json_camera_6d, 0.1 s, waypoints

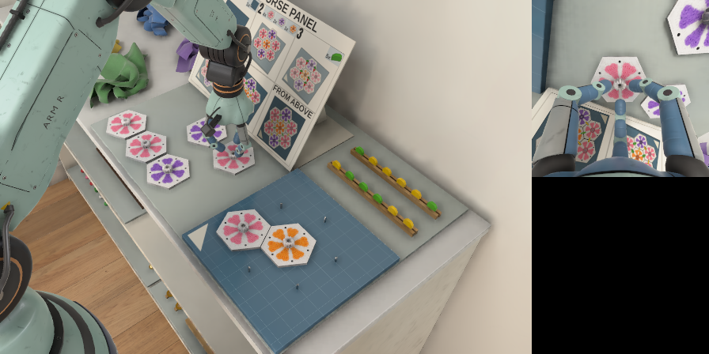R -73 -69 1058, 0 68 73, -59 -59 55, 29, tips 0 -23 147, 20 11 146, -19 11 146. Base. Camera 776, -1 -68 -73
{"arm": {"position": [-0.073, -0.069, 1.058], "rotation": [-0.810, 0.429, -0.399, -0.586, -0.594, 0.551], "gripper": 0.029, "thumb": [0.000, -0.023, 0.147], "index": [0.020, 0.011, 0.146], "middle": [-0.019, 0.011, 0.146]}, "base": [0.000, 0.000, 0.000]}

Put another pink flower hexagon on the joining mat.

{"arm": {"position": [-0.072, -0.069, 1.058], "rotation": [-0.810, 0.432, -0.397, -0.587, -0.597, 0.547], "gripper": 0.029, "thumb": [0.000, -0.023, 0.146], "index": [0.019, 0.012, 0.147], "middle": [-0.019, 0.011, 0.146]}, "base": [0.000, 0.000, 0.000]}
